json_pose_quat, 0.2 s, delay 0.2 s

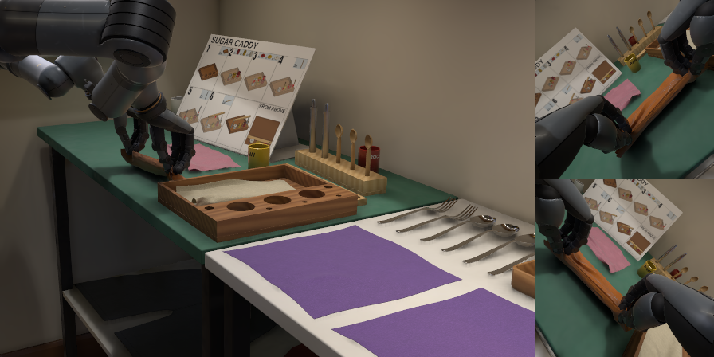R 458 -70 856, -2 0 -100, 94 34 -2, 0, tips 17 46 123, 25 60 124, 6 57 126, -13 51 121. L 433 107 855, -1 0 -100, -100 2 1, 0, tips 17 -45 123, 25 -59 123, 6 -54 126, -13 -51 121. Base. Camera -53 -1437 1264, 46 84 -29, 88 -47 2
{"right": {"position": [0.458, -0.070, 0.856], "rotation": [0.009, -0.576, -0.818, 0.006], "gripper": 0.000, "thumb": [0.017, 0.046, 0.123], "index": [0.025, 0.060, 0.124], "middle": [0.006, 0.057, 0.126], "ring": [-0.013, 0.051, 0.121]}, "left": {"position": [0.433, 0.107, 0.855], "rotation": [0.004, 0.701, -0.713, -0.003], "gripper": 0.000, "thumb": [0.017, -0.045, 0.123], "index": [0.025, -0.059, 0.123], "middle": [0.006, -0.054, 0.126], "ring": [-0.013, -0.051, 0.121]}, "base": [0.000, 0.000, 0.000]}

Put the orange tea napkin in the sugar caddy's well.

{"right": {"position": [0.464, -0.069, 0.868], "rotation": [0.006, -0.576, -0.818, 0.000], "thumb": [0.023, 0.082, 0.101], "index": [0.023, 0.041, 0.115], "middle": [0.006, 0.040, 0.118]}, "left": {"position": [0.439, 0.108, 0.868], "rotation": [0.003, 0.701, -0.713, -0.003], "thumb": [0.023, -0.082, 0.101], "index": [0.024, -0.042, 0.116], "middle": [0.006, -0.038, 0.118]}}
